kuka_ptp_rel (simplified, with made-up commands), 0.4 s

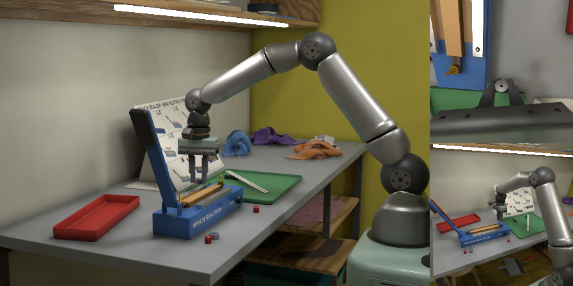R joints 3 32 5 87 -3 61 -98, 605 5 73, 0 0 -100, 98 19 0, 23. Torso joints 387. Camera -116 1472 452, 41 -90 -17, -91 -42 1

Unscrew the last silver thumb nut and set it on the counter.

PTP_REL {A1 -1.04, A2 4.44, A3 -2.04, A4 0.20, A5 1.13, A6 -4.96, A7 8.71}
GRIP(0.0)
